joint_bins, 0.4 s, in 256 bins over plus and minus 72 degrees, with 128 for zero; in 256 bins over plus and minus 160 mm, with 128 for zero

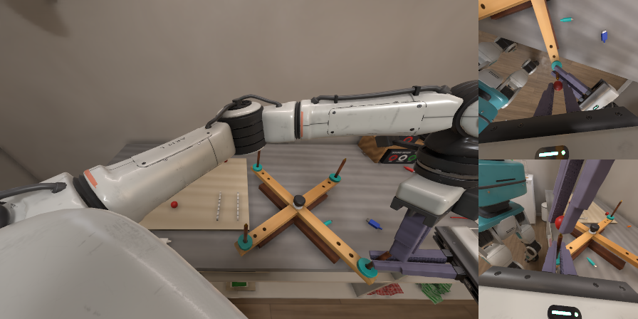R joints 74 52 -89 82 146 -76 83, 425 -130 125, -33 82 -47, 93 37 -1, 9. L joints 91 -4 -76 70 96 -93 -42, 423 -135 203, -13 -23 -97, 88 -47 -1, 23. Torso joints 350. Base. Head 36 40. Camera 139 49 529, 62 44 -64, 58 -81 0

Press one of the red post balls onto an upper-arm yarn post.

128 128 128 128 128 128 128 0 126 129 127 130 126 130 128 0 128 128 128 128 128 128
